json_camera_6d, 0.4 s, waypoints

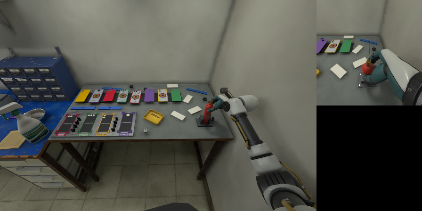R 296 12 787, -52 48 71, 35 -64 69, 35, tips 15 21 125, 24 70 125, 6 72 125, -10 42 57, -22 41 51. Base. Head -13 42. Camera 682, 0 -73 -69
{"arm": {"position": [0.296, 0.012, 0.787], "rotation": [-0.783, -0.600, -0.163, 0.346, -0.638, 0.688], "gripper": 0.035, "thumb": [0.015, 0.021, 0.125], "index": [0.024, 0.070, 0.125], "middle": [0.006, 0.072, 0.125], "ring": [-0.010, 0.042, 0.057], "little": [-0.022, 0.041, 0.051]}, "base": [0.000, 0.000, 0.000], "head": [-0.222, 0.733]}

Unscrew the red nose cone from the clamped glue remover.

{"arm": {"position": [0.297, 0.012, 0.787], "rotation": [-0.798, -0.569, -0.197, 0.294, -0.654, 0.697], "gripper": 0.044, "thumb": [0.016, 0.016, 0.125], "index": [0.023, 0.075, 0.125], "middle": [0.006, 0.076, 0.125], "ring": [-0.010, 0.042, 0.057], "little": [-0.021, 0.040, 0.052]}, "base": [0.000, 0.000, 0.000], "head": [-0.221, 0.733]}
